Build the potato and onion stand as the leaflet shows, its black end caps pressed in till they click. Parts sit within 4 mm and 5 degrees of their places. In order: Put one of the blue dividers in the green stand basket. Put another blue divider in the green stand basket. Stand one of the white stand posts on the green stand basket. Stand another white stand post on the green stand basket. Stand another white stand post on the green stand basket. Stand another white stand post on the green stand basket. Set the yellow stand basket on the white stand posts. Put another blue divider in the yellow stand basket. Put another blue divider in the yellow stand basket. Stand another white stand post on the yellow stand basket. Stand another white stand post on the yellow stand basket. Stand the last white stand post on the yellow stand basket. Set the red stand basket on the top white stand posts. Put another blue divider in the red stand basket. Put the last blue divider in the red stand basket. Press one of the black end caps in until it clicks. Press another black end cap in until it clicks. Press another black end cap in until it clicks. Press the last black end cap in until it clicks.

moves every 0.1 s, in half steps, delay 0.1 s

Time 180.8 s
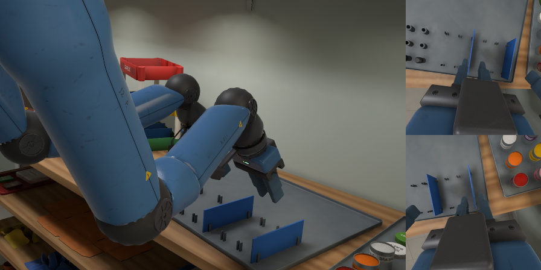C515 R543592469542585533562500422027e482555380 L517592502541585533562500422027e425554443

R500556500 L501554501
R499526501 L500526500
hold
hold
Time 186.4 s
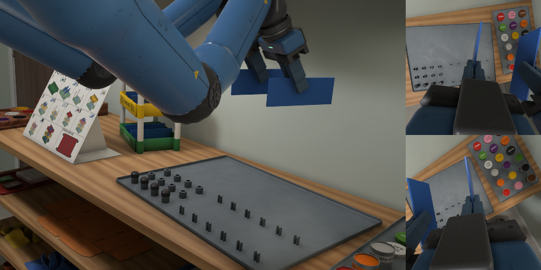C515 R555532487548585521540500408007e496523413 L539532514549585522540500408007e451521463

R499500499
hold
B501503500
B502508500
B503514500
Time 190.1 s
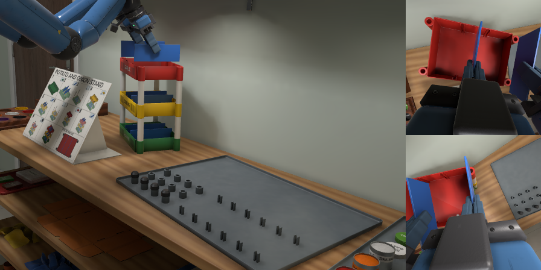C515 R461532654549585520539500408007e401523580 L445532682549584521539500408007e357521631

B505519500
B504514500
B502509500
hold
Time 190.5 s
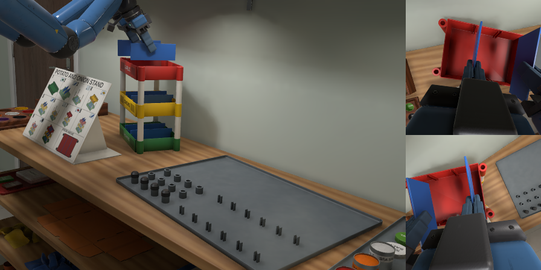C515 R458533660549585520539500408007e398523586 L442533687549584521539500408007e354521637

hold
hold
hold
hold
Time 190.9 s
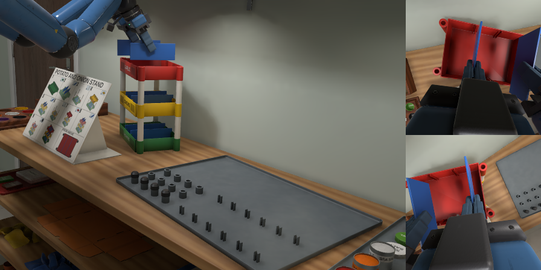C515 R458532659549585521539500408007e398523586 L442532687549584521539500408007e354521637

hold
hold
hold
hold
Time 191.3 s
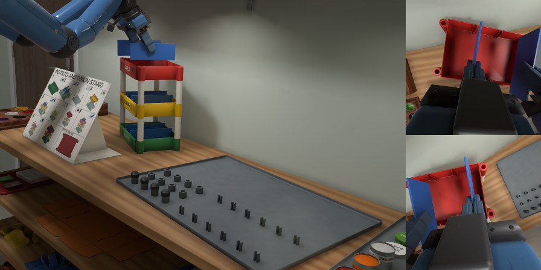C515 R458533660549585521539500408007e398523586 L442532687549584521539500408007e354521637

hold
R515496508 L515504508501500499500
R528496520 L528508520501498496500
R534496525 L532510524501498496500
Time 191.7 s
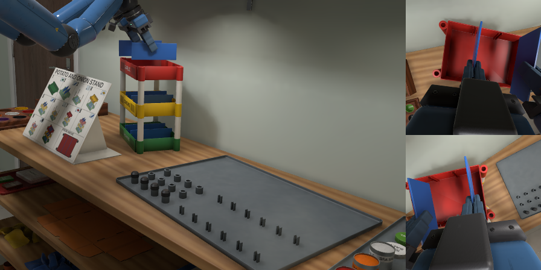C515 R461532661549585520539500408007e400520587 L445533689550584522540500408007e355519638

R531496522501498501500 L528510523501500496500
R519494512 L518506513501500496500
hold
hold
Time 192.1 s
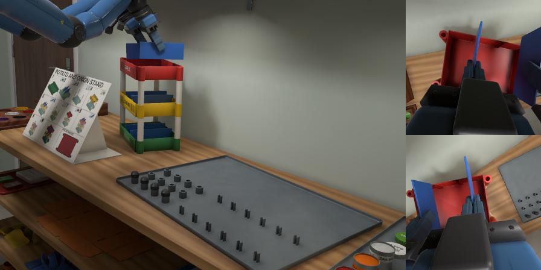C515 R466532665548585521540501408007e402515589 L449535692552582522540500408007e356516639

hold
hold
hold
R500502503
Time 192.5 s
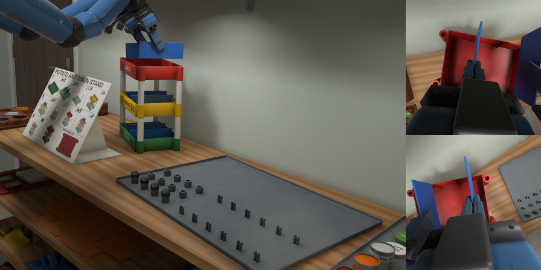C515 R465531664548585521540501408007e402515588 L449535692552582522540500408007e356516639

hold
hold
hold
L497500497
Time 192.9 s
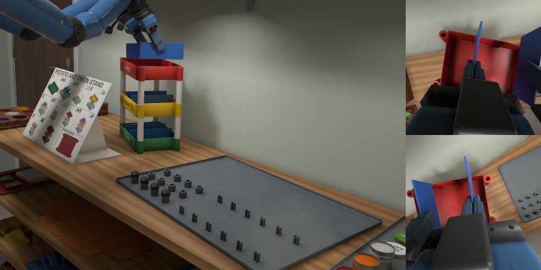C515 R465532665548585521540501408007e402515589 L449535692552582522540500408007e356516639

L499506499
L499510499
L499510499
L496508499
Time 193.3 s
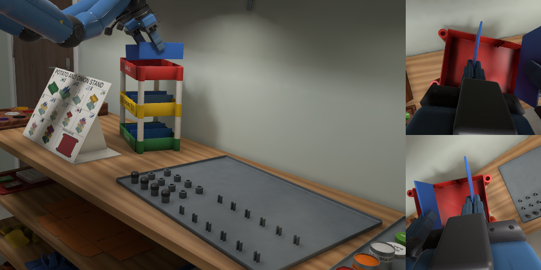C515 R465532665548585521540501408007e402515589 L449537692552582522540500408007e355518638

L494506497
L497504497499500504500
L500504500497500506500
L500508500497500506500
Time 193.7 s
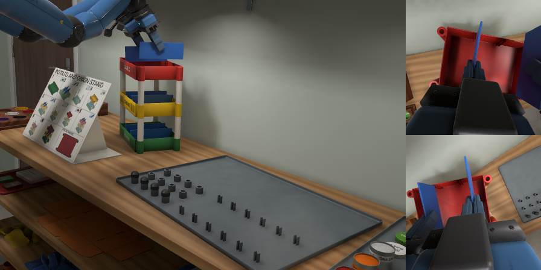C515 R465532665548585521540501408007e402515589 L448538692550584522540500408007e356517639

L500514500
L501520501499500501500
L500528500
L500530500
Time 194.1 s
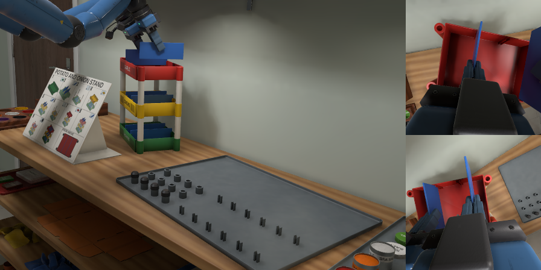C515 R465532665548585521540501408007e402515589 L449543692549585521540500408007e356517639

L500530500
L500524500
L500516500
hold
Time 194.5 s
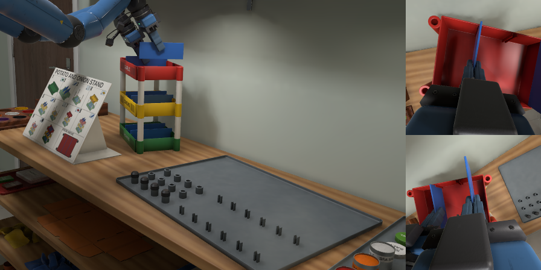C515 R465532665548585521540501408007e402515589 L449549692549585521540500408007e355518638

hold
hold
hold
L500500500500500500521
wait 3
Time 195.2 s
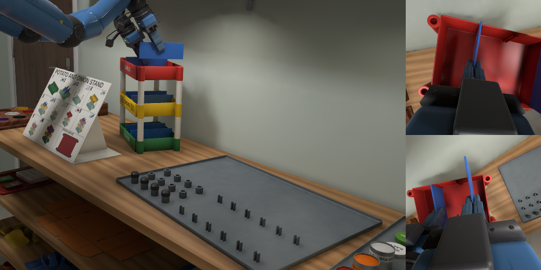C515 R465532665548585521540501408007e402515589 L449549692549585521540500408017e355518638

hold
hold
L499488499
L499470499
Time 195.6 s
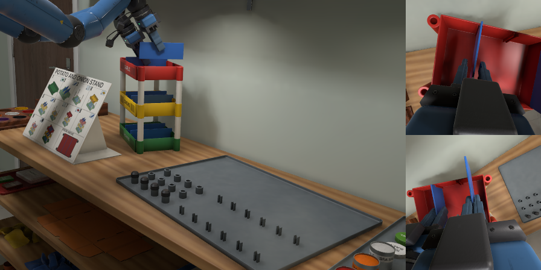C515 R465532665548585521540501408007e402515589 L449549692549585521540500408028e355518638

L494450503
L486436512
R494500503 L473440524
R488500511 L460456539
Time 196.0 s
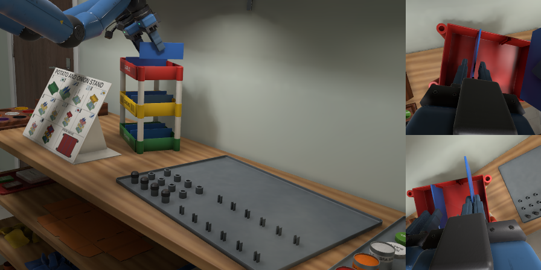C515 R465532665548585521540501408007e402515589 L447537694549585521540500408028e355515641

R477502522499500499500 L460478539
R462506539 L477490522
R462510539501500496500 L490498508
R474512525504500493500
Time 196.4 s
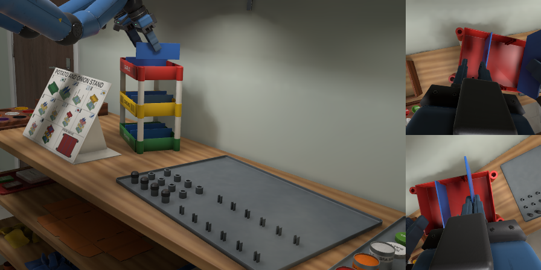C515 R459533671549585521540500408007e398513592 L440533701549585521540499408028e353515644

R489512509504500493500
L503498497
hold
hold
